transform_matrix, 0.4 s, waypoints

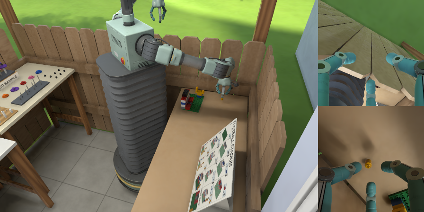R 549 -292 61, 0 -1 -100, -94 34 0, 40, tips 0 -27 146, 24 14 146, -24 14 146. L 381 270 477, -1 0 -100, 99 17 -1, 60, tips 0 38 146, 33 -19 147, -33 -19 147. Base. Camera -464 -1149 1014, 38 67 -64, 85 -52 -5
right matrix: -0.337 -0.942 0.001 0.549 -0.942 0.337 -0.006 -0.292 0.006 -0.003 -1.000 0.061; gripper: 0.040; thumb: 0.000 -0.027 0.146; index: 0.024 0.014 0.146; middle: -0.024 0.014 0.146
left matrix: -0.171 0.985 -0.005 0.381 0.985 0.171 0.001 0.270 0.002 -0.005 -1.000 0.477; gripper: 0.060; thumb: 0.000 0.038 0.146; index: 0.033 -0.019 0.147; middle: -0.033 -0.019 0.147
base: 0.000 0.000 0.000

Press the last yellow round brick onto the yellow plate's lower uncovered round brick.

right matrix: -0.336 -0.942 0.002 0.554 -0.942 0.336 0.006 -0.287 -0.006 0.000 -1.000 0.026; gripper: 0.031; thumb: 0.000 -0.023 0.146; index: 0.018 0.011 0.145; middle: -0.019 0.011 0.145
left matrix: -0.171 0.985 -0.005 0.381 0.985 0.171 0.002 0.270 0.003 -0.004 -1.000 0.477; thumb: 0.000 0.037 0.146; index: 0.033 -0.019 0.146; middle: -0.033 -0.019 0.146
